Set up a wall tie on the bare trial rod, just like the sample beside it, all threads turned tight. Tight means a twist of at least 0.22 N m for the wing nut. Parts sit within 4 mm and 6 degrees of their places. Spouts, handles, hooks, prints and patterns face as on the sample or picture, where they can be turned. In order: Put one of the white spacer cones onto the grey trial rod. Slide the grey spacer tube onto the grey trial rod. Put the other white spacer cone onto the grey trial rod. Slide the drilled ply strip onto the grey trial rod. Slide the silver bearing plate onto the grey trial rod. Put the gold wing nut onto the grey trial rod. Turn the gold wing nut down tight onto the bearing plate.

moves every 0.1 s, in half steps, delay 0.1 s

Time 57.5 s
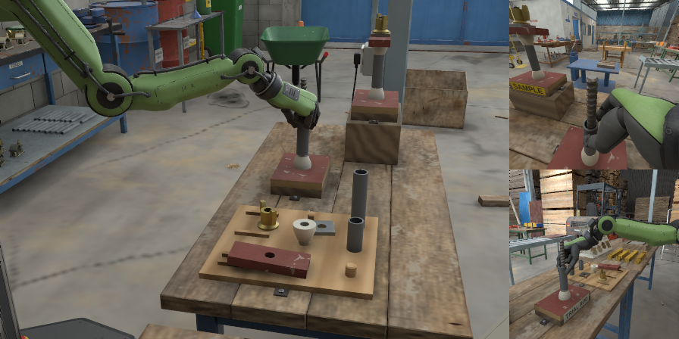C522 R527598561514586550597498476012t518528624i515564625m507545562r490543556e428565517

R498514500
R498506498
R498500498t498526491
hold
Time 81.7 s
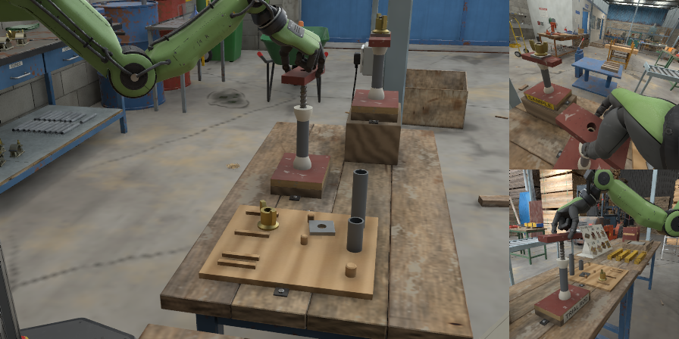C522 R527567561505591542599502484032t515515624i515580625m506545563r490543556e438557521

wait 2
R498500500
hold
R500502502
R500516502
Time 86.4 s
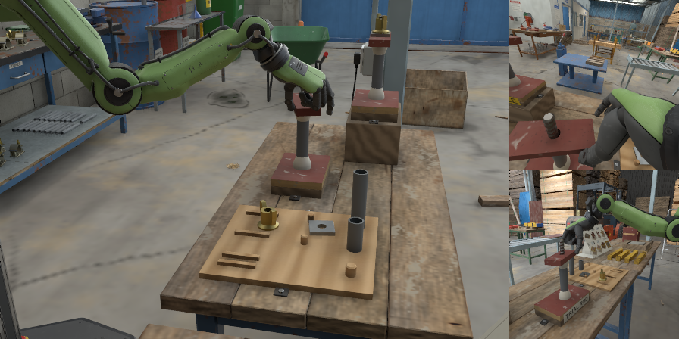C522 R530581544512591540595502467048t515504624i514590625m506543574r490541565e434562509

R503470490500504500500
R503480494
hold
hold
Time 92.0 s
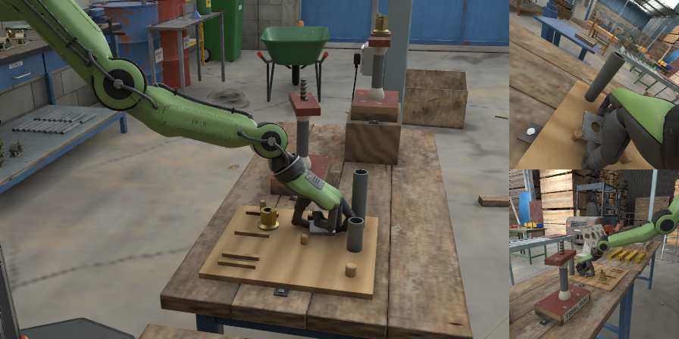C522 R533633495502600507595500470031t516515607i516579608m506544575r490541565e441557492

Rt500511500i502487496r500500497
Rt501513500i502486496m500500497
R498510498t502514498m500500497r500500497
R498500498m500500497r500500497
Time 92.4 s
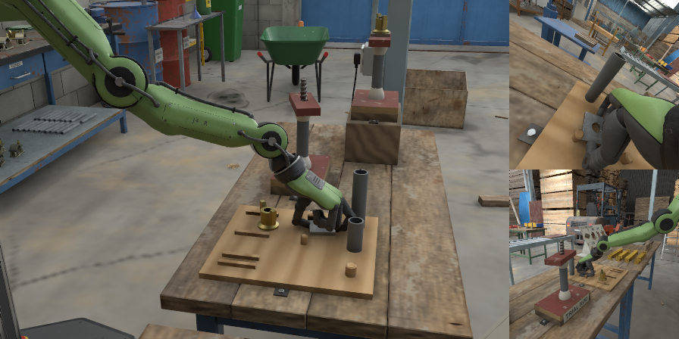C522 R534633495502600507595501470030t515515607i516577608m506544571r490541563e442556493

R498484500m500500497
R500464500i502486495m500500497r500500497
R501444506500502498500
R497428527502502496500m500500497r500501497
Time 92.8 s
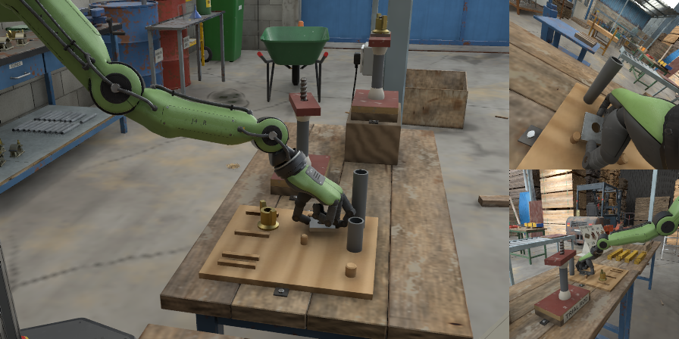C522 R533629495501600506595501469030t515516608i516578608m506544567r490541559e439558492

R494420551504498498500
R494414569506496497500m500500497r500501498
R493412577508494497500
R493410581510494497500
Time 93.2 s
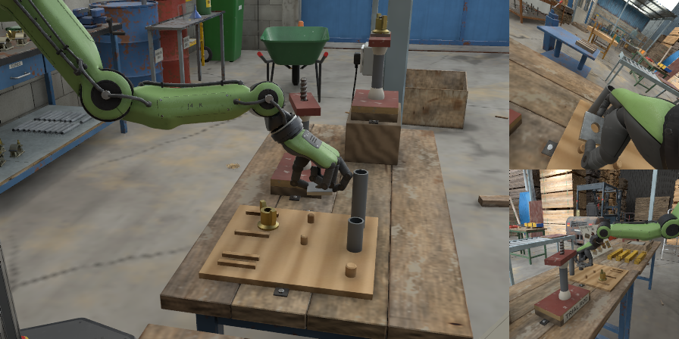C522 R532610508504599510596499471030t517516608i516577608m506544564r490542556e434562492

R491410582510494497500m500501499r500501499
R493410581512494497500
R493412581512496497500
R493412581514496498500
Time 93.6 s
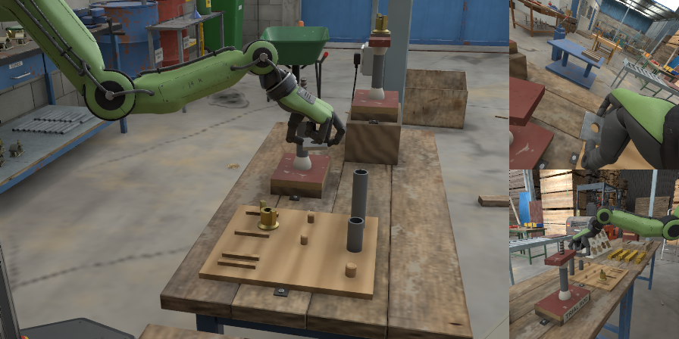C522 R531594522506598517597499474030t517516608i516577608m506545563r490543556e435562497

R491414582514494498500
R493412581514494498500
R492412584514494498500
R492420586514490498500
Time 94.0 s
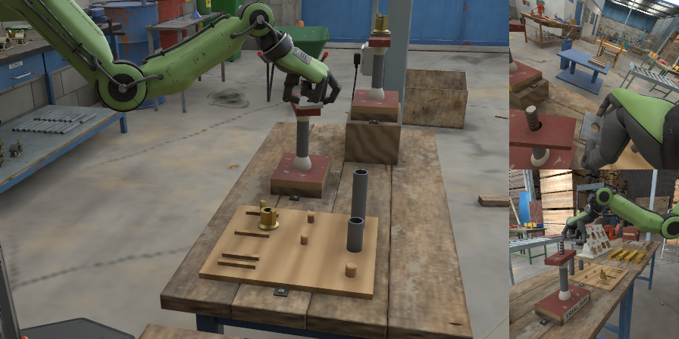C522 R530576538506596527597500478030t517516608i516577608m506545563r490543555e438560506

R492434588512488499500
R492460588508482499500
R492484584502478500500
R493508563500482500500
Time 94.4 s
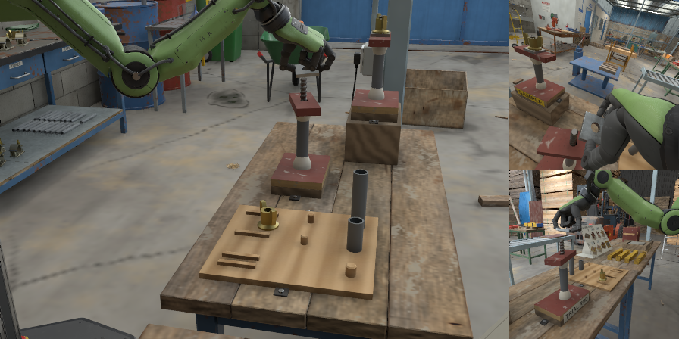C522 R528565556504594534599500488030t517516608i516577608m506545563r490543555e441556517

R496518539500490500500
R498516516
Rt499514497
hold
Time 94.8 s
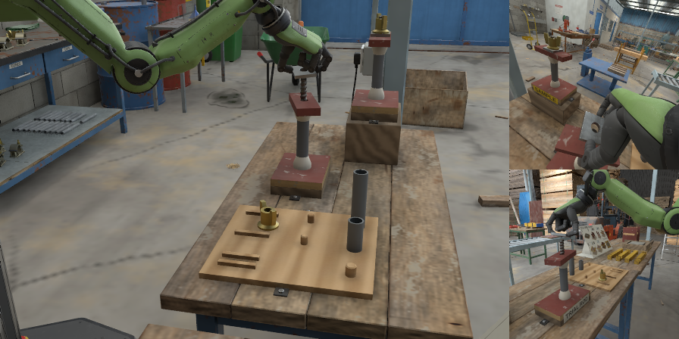C522 R527568563501594534600501495030t517516608i516577608m506545563r490543555e440555523

hold
hold
R500500500500500500500
R500502500502502500500
R498506500508506499500
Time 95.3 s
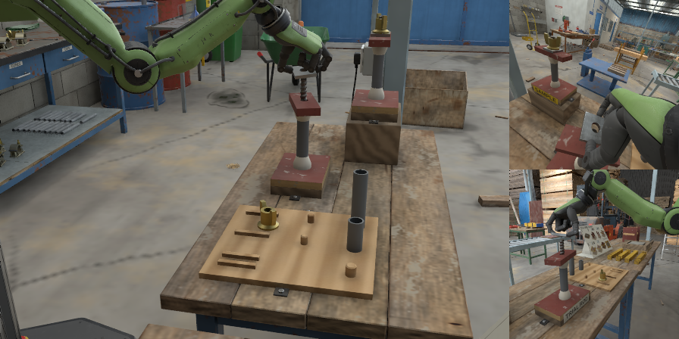C522 R527568563501594534600500495030t516516608i516577608m506545563r490543555e440555523

R498510500510508499500
R498512500506506499500
R498510500504504500500
R498510500
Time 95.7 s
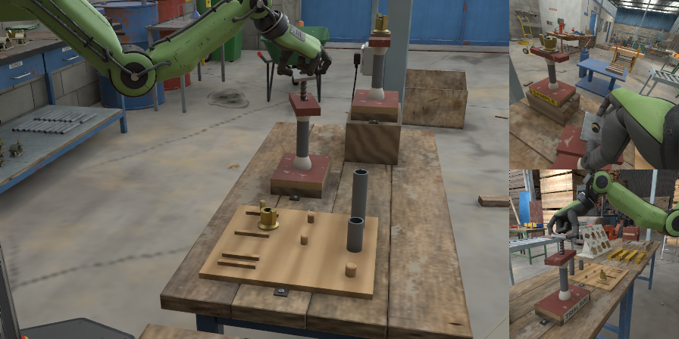C522 R527570563504592538600500490030t515516608i516577608m506545563r490543555e438556522

R500510500
R500514500
R500510500
hold
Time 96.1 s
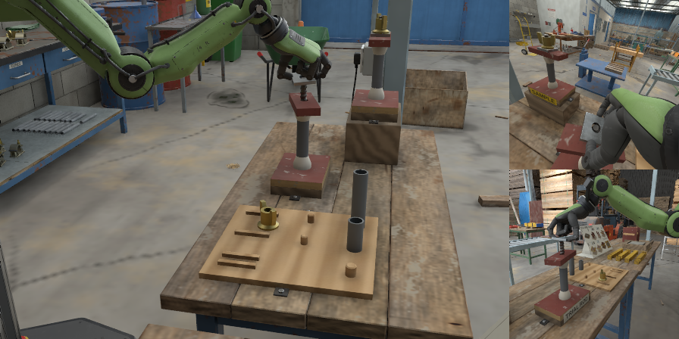C522 R527572563504592539599500489030t515516608i516577608m506545563r490543555e437557522

hold
hold
R500516500
R500534500
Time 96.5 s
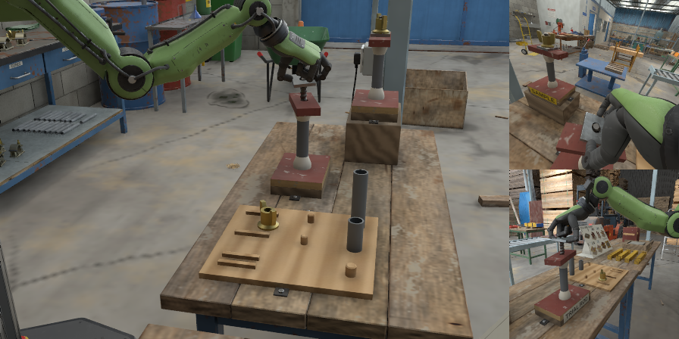C522 R527573563504592539599500489030t515516608i516577608m506545563r490543555e437558522

R498544500
R500540500t502513496i502487496
R500530500
R500520500
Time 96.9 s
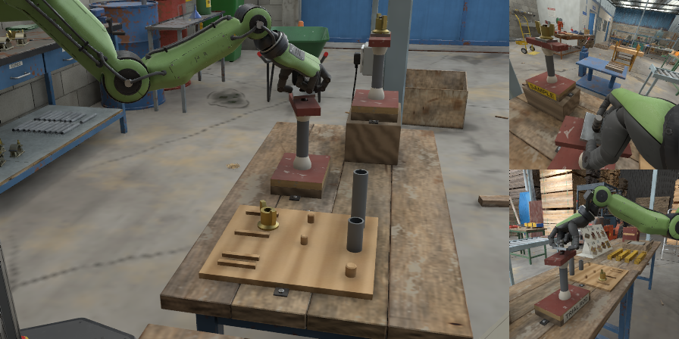C522 R527580563504592539599500489030t515516608i516577608m506545563r490543555e435559521

R500510500
hold
hold
hold
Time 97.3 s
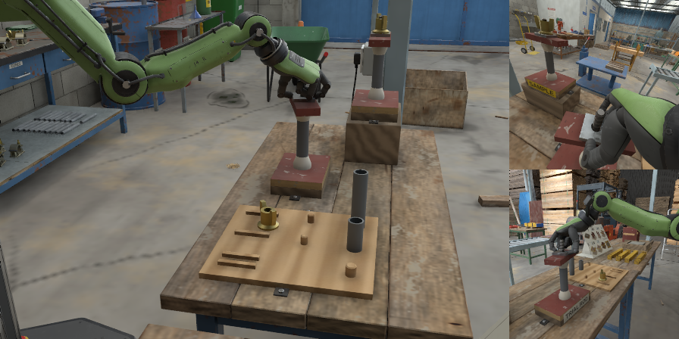C522 R527583563504592539599500489029t517517608i516577608m506545563r490543555e434560521

R498498500t500509498i502490497
R498494500t500503499i501496499
R500488498t500499500i500501500
R500484496500500500500t500498501i499502502
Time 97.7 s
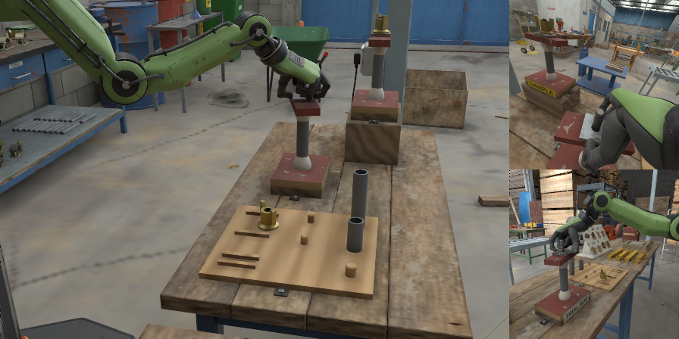C522 R527582563504592539599500489029t517517607i516577608m506545563r490543555e435560521

R500482496t499496503i498504504
R498484496t499492509i499510513m500499504r500499504
R500486498t499490514i499510514m500499507r500497506
R502492496500502500500t500493510i500502504m500498508r500497507
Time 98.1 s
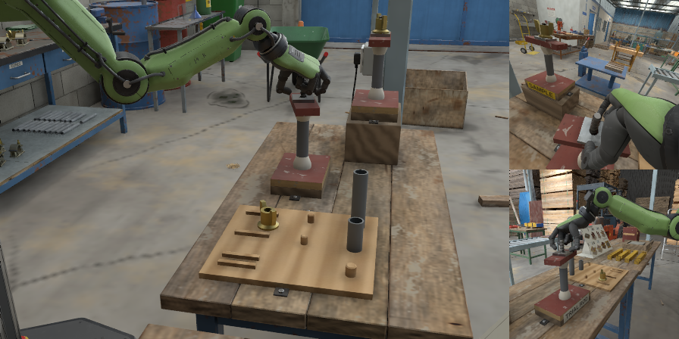C522 R527579562504592539599500489036t516513611i515582614m506544564r490542556e435559520

R502504484500504500500t499497505i500501502m500500506r500499506
R501516470500508500500t498500500m500500504r500500505
R500524462500512500500t499499500m500501503
R500524462500512500500t500500499i500499500
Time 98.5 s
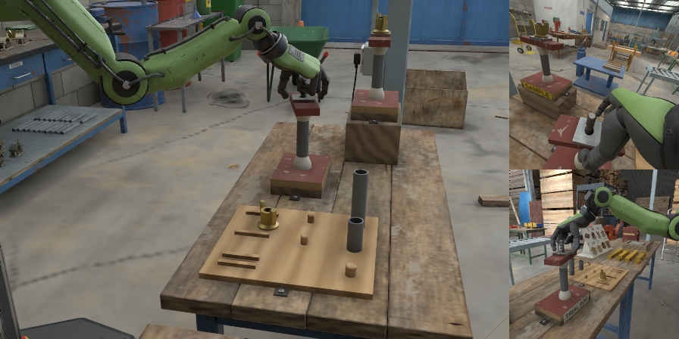C522 R527580559505592538599500486045t515506621i514588621m506543572r490540564e435560518

R490518465500510500500
R478508470500506500500
R473502477500504500500
R478500484
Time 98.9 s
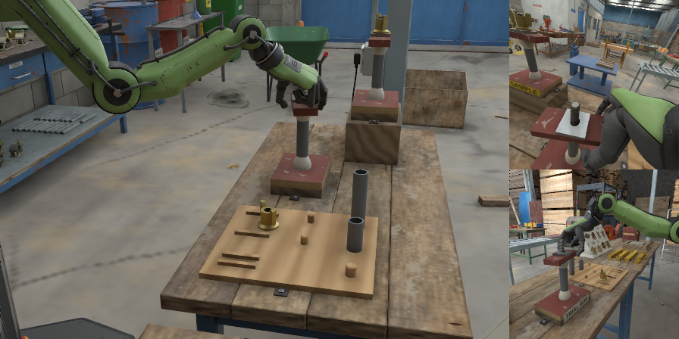C522 R525583551508592538598500479044t515506620i514587622m506544574r490540566e430564513

R489500491
R498498496
R502486498500502500500
R501472494
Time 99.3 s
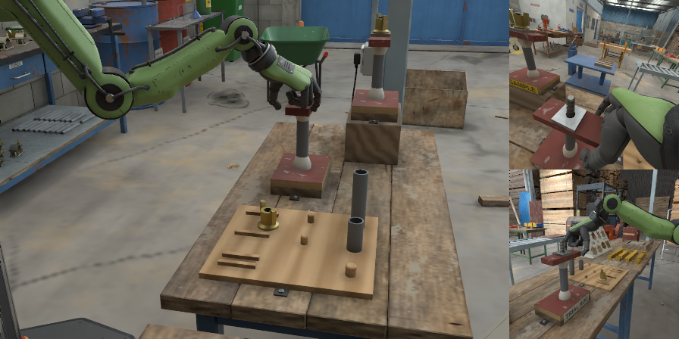C522 R523583550508592538598500479044t515506620i514587621m506544574r490540566e429565512

R499464492500504500500
R495468491
R495480495
hold
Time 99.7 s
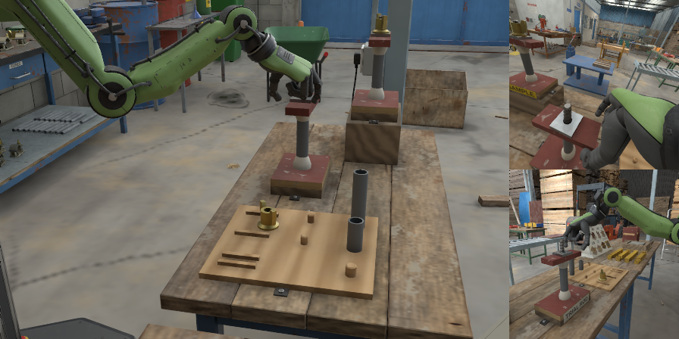C522 R522577548509592538597500477044t515506620i514587621m506544574r490540566e431564511

hold
hold
hold
R506510499t500501499
R510522501i501500499
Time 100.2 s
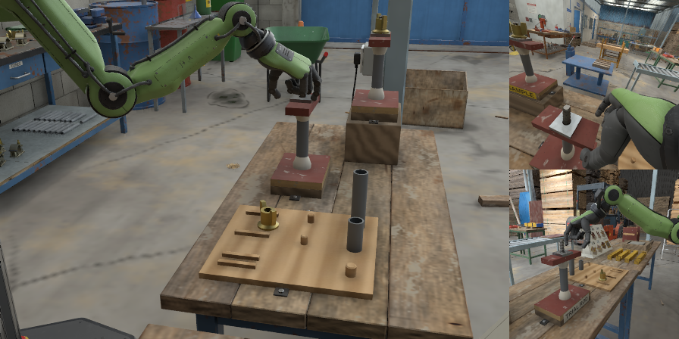C522 R522577548509592538597500476044t515506620i514587621m506544574r490540566e431564511

R511534505t500500499
R509534509500498500500
R511524505
R516510498500502500500
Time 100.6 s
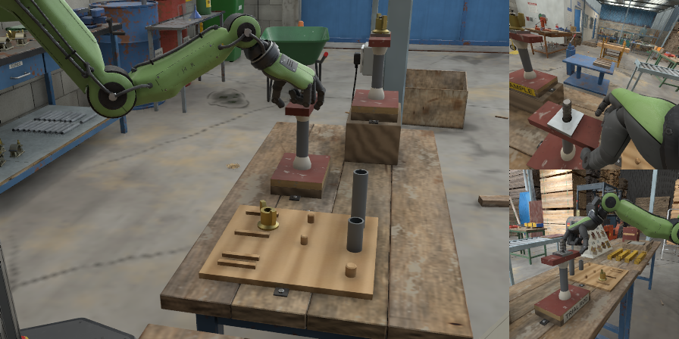C522 R524583549509592538597500477044t515507619i515587621m506544574r490540566e430564511

hold
R506498497
R498486496
R495472495500502500500
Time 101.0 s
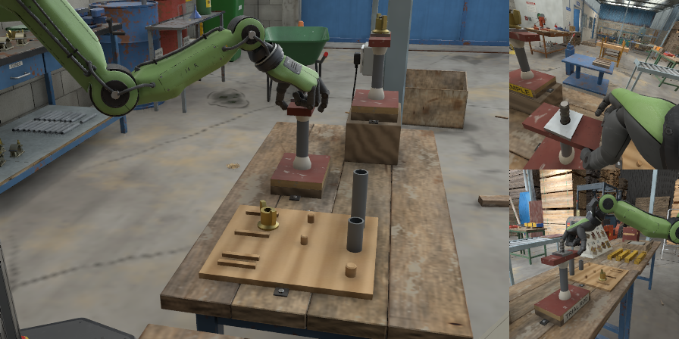C522 R526583548509592538597500476044t515506619i515587621m506544574r490540566e432563511

R497466490
R501468490500504500500
R501480492
hold
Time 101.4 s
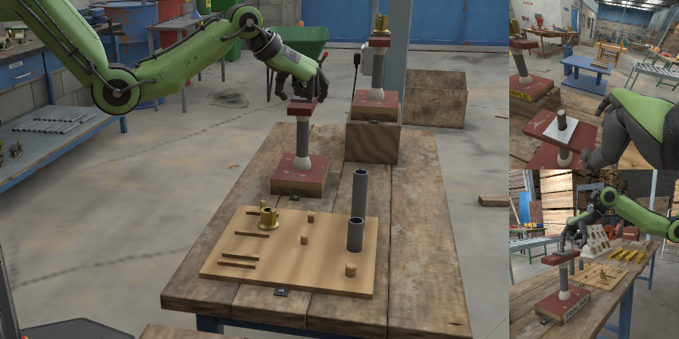C522 R526577546510592538597500474044t515506619i515587621m506544574r490540566e433562511

R500500500
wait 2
Rt500498501i499502501
Rt502494504i499509504
Rt498487504i500514504
Rt497485503
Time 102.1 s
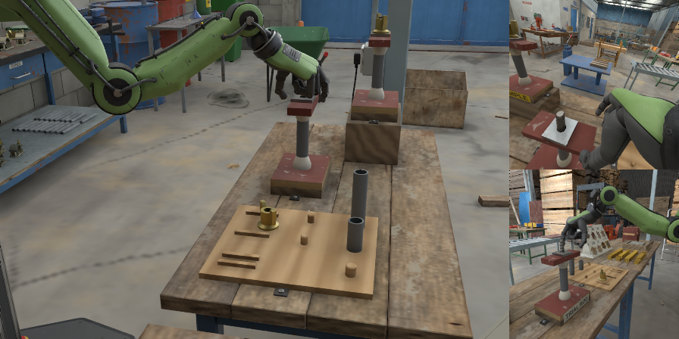C522 R526577546510592538597500474055t516500623i514597624m506544574r490540566e433562511

Rt499488500i501509499
Rt502493499
Rt502498499i500503499
Ri500501500
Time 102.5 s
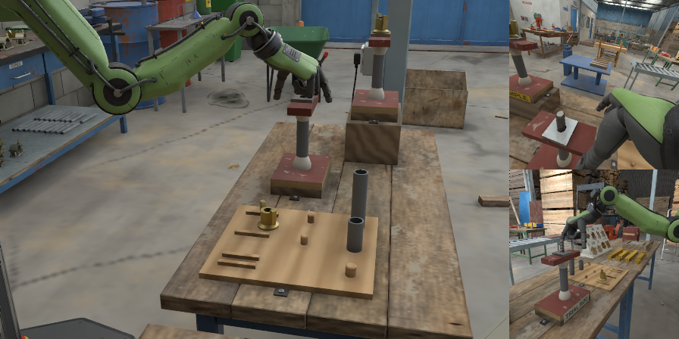C522 R526577546510592538597500474071t515488623i515605623m506544574r490540566e433562511

hold
R498502496t500511502i500488502
R492508483498502500500t500519502i500482502
R484518466496504498500i500484501
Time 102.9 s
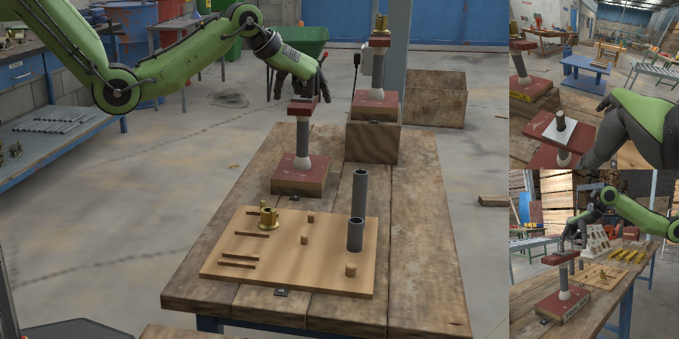C522 R526577546510592537597500474064t515493624i515599625m506544574r490540566e433563510

R473530445494506499500t500512500i500488500
R465542428490508499500t500511500i500488500
R460548414488508499500t500512500i500488500
R457550408486508498500t500506500i500495500
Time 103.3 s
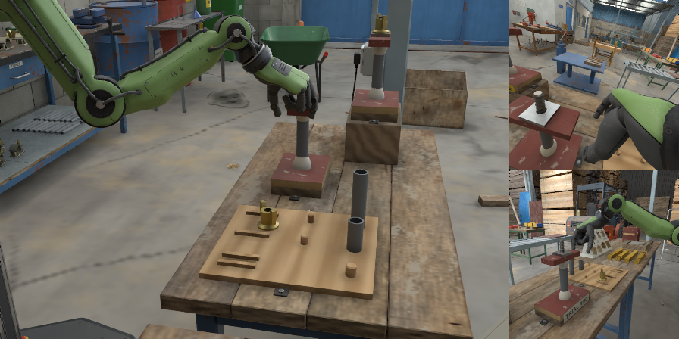C522 R520584534512594532595498469037t515511625i515581625m506544574r490540566e427567503

R457552406486506498500t501517498i501485498m500500497r500501498
R457552408484504498500t500502500i500498500m500500501r500500501
R457552406484502498500i500498500m500500501r500500501
R459550408483500496500t499495501i499505501
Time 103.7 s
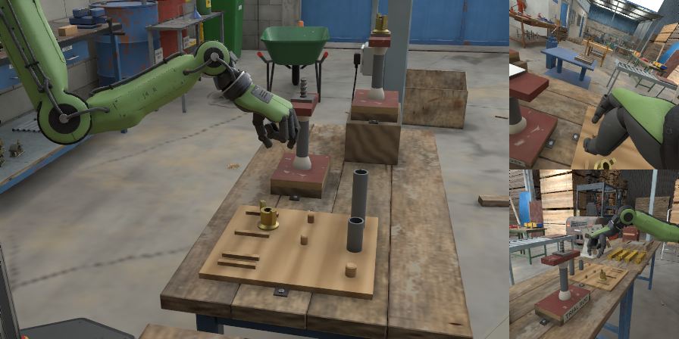C522 R511594514515597521594493466020t516522624i516571625m506544573r490540566e416570487

R462546416483498496500
R465540428486498498500
R473530445490498499500
R484520464492498499500
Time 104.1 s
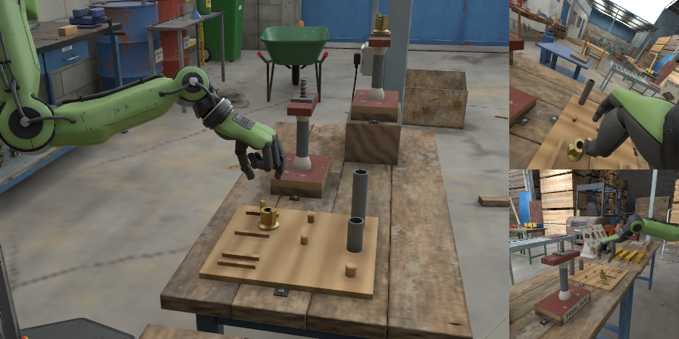C522 R504604498517598511594487468026t515518625i515575626m506544574r490540566e406569471

R492510483
hold
R500500500
hold
R502504500
